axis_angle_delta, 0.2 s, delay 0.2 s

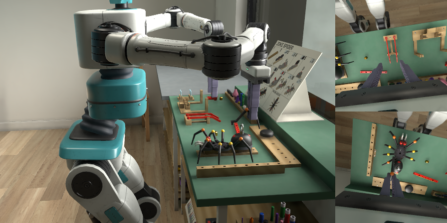R 478 -144 144, 0 0 -100, -6 100 0, 6. L 410 192 136, 0 0 -100, -2 100 0, 64. Base. Camera 161 -1146 497, 4 95 -31, 100 -5 -2

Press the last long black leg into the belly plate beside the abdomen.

right position: -2.4 8.6 -2.7; rotation: 0.01 0.00 1.00 42.9; gripper: 0.0
left position: 0.0 0.0 0.0
base: 0.0 0.0 0.0
